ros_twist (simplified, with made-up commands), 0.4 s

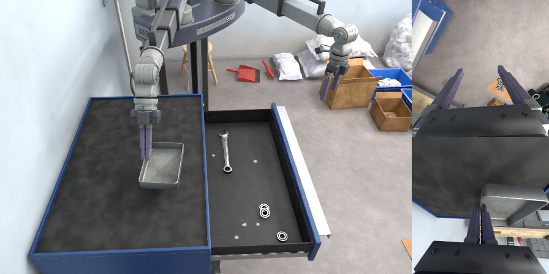R 549 -786 1039, 36 -45 -82, 77 63 -1, 2. L 774 -57 996, 0 0 -100, 0 100 0, 80. Camera 1130 -1136 1720, -51 53 -68, 73 68 -1

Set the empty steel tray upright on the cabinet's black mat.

right_twist: {linear: {x: -0.163, y: -0.143, z: 0.000}, angular: {x: 0.00, y: -0.01, z: -0.12}}
right_gripper: {position: 0.000}
left_twist: {linear: {x: 0.000, y: 0.000, z: 0.000}, angular: {x: 0.00, y: 0.00, z: 0.00}}
left_gripper: {position: 0.080}
